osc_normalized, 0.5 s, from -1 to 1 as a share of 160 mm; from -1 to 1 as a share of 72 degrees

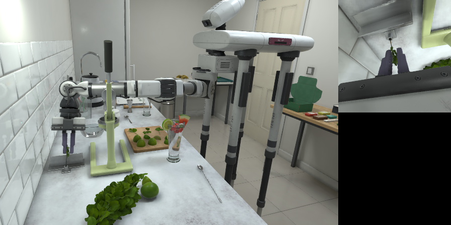R 909 273 984, 8 35 -93, -100 3 -7, 12. Base. Camera 803 1094 1376, -31 -90 -30, -95 31 4

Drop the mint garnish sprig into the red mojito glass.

[-0.032, -0.084, 0.570, 0.000, -0.001, -0.021, 0.81, 0.000, 0.000, 0.000]
